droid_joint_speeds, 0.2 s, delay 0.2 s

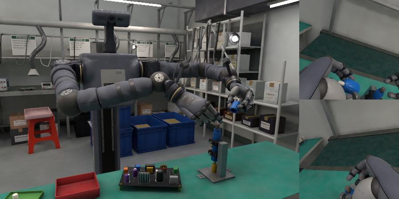R joints 73 2 -71 80 -145 55 -78, 614 216 198, 6 76 -64, 100 -9 0, 16, tips 15 25 125, 15 69 125, 6 44 74, -10 40 66, -22 39 60. L joints 100 86 -103 107 97 -25 59, 569 350 218, 32 -75 -58, -92 -39 0, 21, tips 15 -28 124, 24 -64 125, 6 -64 125, -10 -43 56, -22 -42 51. Torso joints 583. Base. Camera 1148 -252 381, -90 39 -18, 40 92 0

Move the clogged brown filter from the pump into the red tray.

[-0.07, -0.01, -0.04, -0.03, -0.10, -0.04, 0.06, 0.92, -0.003, -0.010, 0.005, -0.002, 0.007, 0.005, 0.000, 0.000, 0.009, 0.000, -0.003, 0.007, 0.000, 0.000, 0.000, 0.00, 0.00, 0.00, -0.01, 0.01, 0.00, -0.01, 0.94, 0.000, 0.000, 0.000, 0.000, 0.000, 0.000, 0.000, 0.000, 0.000, 0.000, 0.000, 0.000, 0.000, 0.000, 0.000, 0.000, 0.000, 0.000, 0.00]
